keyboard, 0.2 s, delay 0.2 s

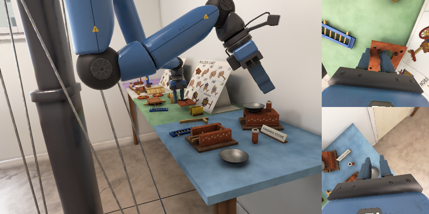R 260 119 539, 49 86 -12, -25 0 -97, 26. L 82 321 1253, 1 100 0, 98 -1 19, 32. Base. Camera 376, -2 27 96, 100 9 0

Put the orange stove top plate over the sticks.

L> d4 r32 s35 q1 x11
